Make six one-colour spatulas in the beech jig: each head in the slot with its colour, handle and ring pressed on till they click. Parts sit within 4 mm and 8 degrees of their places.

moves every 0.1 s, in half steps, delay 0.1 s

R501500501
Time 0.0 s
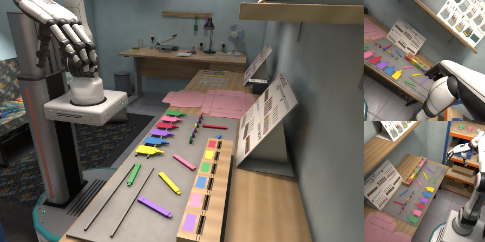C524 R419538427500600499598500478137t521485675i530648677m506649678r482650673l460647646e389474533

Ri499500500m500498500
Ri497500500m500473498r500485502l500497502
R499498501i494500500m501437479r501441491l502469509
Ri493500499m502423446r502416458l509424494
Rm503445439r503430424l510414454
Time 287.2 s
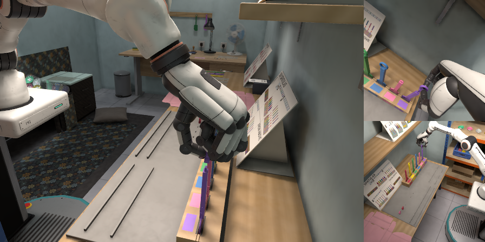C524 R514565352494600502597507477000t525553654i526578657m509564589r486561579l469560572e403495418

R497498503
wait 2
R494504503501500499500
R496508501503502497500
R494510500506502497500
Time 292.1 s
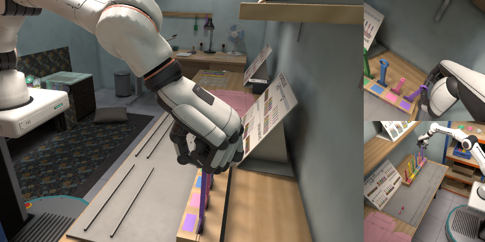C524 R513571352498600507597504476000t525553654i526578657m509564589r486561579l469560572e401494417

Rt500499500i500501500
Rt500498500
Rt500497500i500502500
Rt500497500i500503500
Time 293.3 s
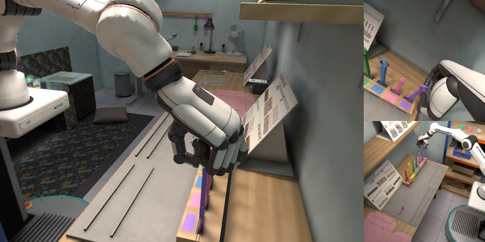C524 R513571352498600507597504476007t525546654i525587657m509561602r486557589l469557580e401494417

Rm500501503r500500503l501500502
Rm500501502r500500503l501500502
R498496504
R498492504l500499502
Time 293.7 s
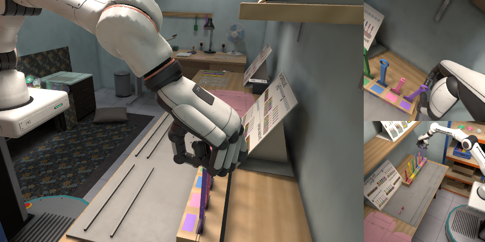C524 R513571352498600507597504476007t525546654i525588657m509562605r486558592l470557582e401494417

R497484503500498500500
R497476503r500499501
R498466507501498499500
R498462516503498497500
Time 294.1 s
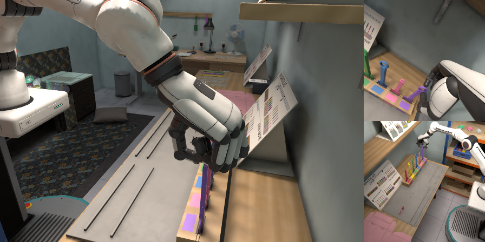C524 R513568352498600507597504477007t525546654i525588657m509562605r486557594l469556584e401494417

R498460530506498495500
R498462548509496492500
R501470568512494486500
R500480585513494482500
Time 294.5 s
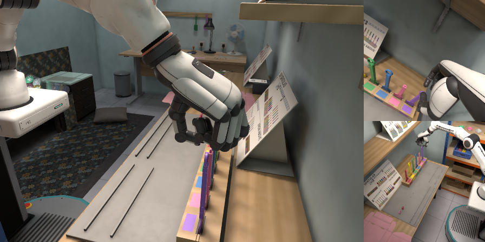C524 R514560358501599511598501479007t525546654i525588657m509562605r486557594l469556584e399489420

R498486598515496478500
R497490605515498475500
R496492607511500476500
R499496608508502479500
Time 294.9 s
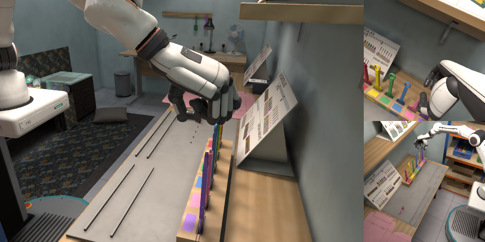C524 R515556378517596521597487482007t525546654i525588657m509562605r486557594l469556584e391475429

R501500609508504482500
R501506609506506486500
R501512606502506490500
R502518610499504493500
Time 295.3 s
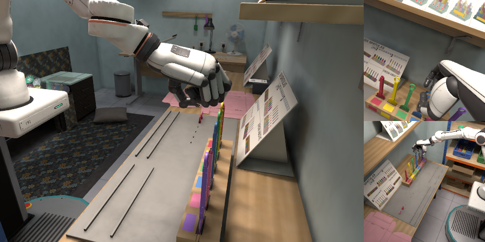C524 R517556401531592524594474477007t525546654i525588657m509562605r486557594l469556584e384465440

R502524608497504497500
R502528610497504500500
R504526606497504503500
R505526608496502507500
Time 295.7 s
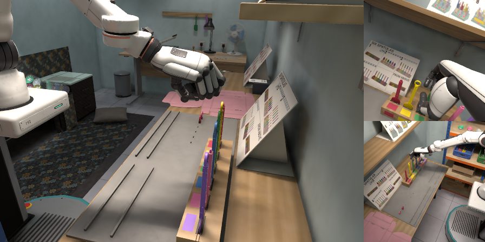C524 R518561425535591521592470474007t525546654i525588657m509562605r486557594l469556584e381460450

R506526606494500508500
R505528608494500508500
R506528609494500508500
R506530606493500510500
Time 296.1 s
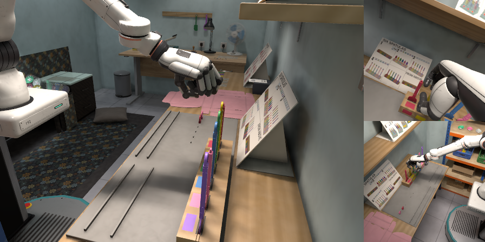C524 R520567451530594516593475474007t525546654i525588657m509562605r486557594l469556584e383460461

R506534604491498508500
R505538602491498508500
R504544601493500510500
R505548599494500508500
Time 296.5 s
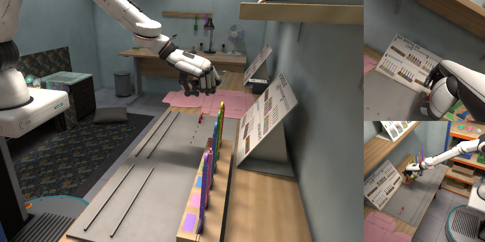C524 R521574470524597511595480475007t525546654i525588657m509562605r486557594l469556584e387462467

R505552599491500508500
R505554596491500508500
R505554596493500510500
R505556594493500512500
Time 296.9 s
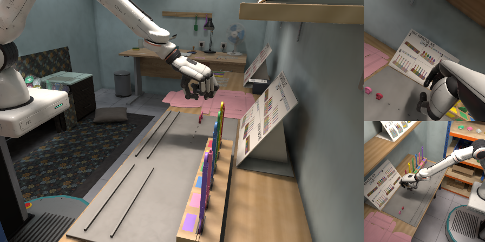C524 R523587494515599504596486476007t525546654i525588657m509562605r486557594l469556584e397470479

R505554591494500514500
R506552585498500513500
R506550574500500511500
R505548558500502508500
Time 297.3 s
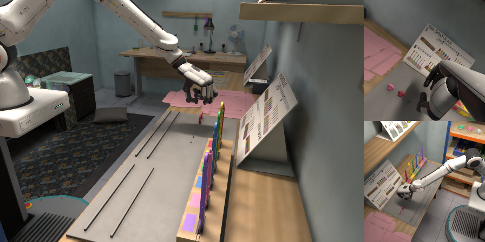C524 R524598510506600501597494475007t525546654i525588657m509562605r486557594l469556584e404478487

R502540540498502504500
R499532525499500501500
R500520511
R500510506
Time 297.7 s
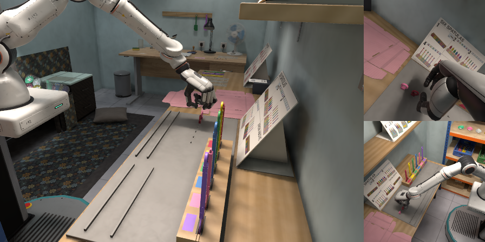C524 R524607519501600500597499475007t525546654i525588657m509562605r486557594l469556584e409486493

R497506503
hold
hold
hold
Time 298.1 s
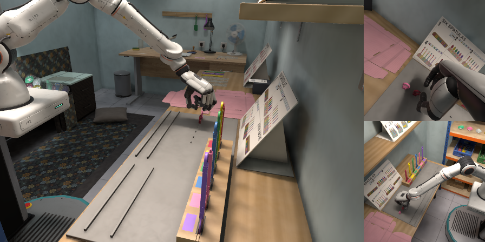C524 R524609520501600500597499475007t525546654i525588657m509562605r486557594l469556584e409487493

hold
hold
hold
R500500500
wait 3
R499508501501498501500
